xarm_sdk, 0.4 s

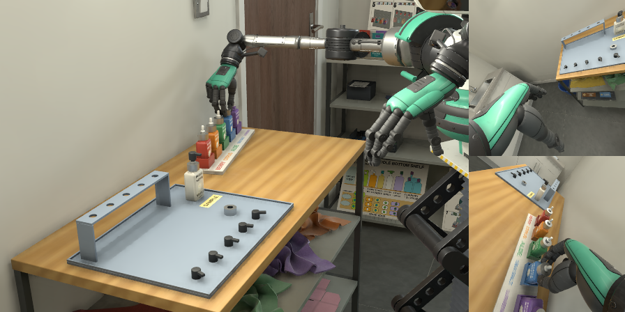R 540 -551 107, -1 0 -100, 65 76 -1, 24, tips 15 26 125, 24 65 126, 7 65 127, -10 40 66, -21 39 60. L 370 364 274, 0 0 -100, -100 0 0, 96, tips 15 12 123, 21 -106 124, 4 -106 125, -13 -107 122, -28 -104 102. Base. Camera 797 1288 636, -14 -93 -34, -99 16 -3
right.set_servo_cartesian([540.4, -551.0, 107.0, -179.6, -0.3, 139.1])
right.set_gripper_position(214)
right.move_thumb(15.2, 25.9, 125.0)
right.move_index(23.9, 64.6, 126.1)
right.move_middle(6.7, 65.5, 126.5)
right.move_ring(-9.9, 40.1, 65.8)
right.move_little(-21.5, 38.9, 59.8)
left.set_servo_cartesian([370.2, 363.5, 274.4, 180.0, 0.0, -90.1])
left.set_gripper_position(850)
left.move_thumb(15.0, 12.0, 123.1)
left.move_index(21.1, -105.7, 124.2)
left.move_middle(4.0, -106.2, 125.3)
left.move_ring(-12.6, -106.9, 121.5)
left.move_little(-28.1, -104.4, 102.2)
base.move(0.0, 0.0, 0.0)

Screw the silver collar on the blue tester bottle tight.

right.set_servo_cartesian([540.4, -551.9, 106.3, -179.2, 0.0, 130.1])
right.set_gripper_position(66)
right.move_thumb(16.1, 41.9, 120.5)
right.move_index(23.0, 58.4, 123.8)
right.move_middle(5.7, 58.4, 123.0)
right.move_ring(-9.9, 40.1, 63.3)
right.move_little(-21.0, 39.3, 57.3)
base.move(-0.1, -0.1, 0.0)
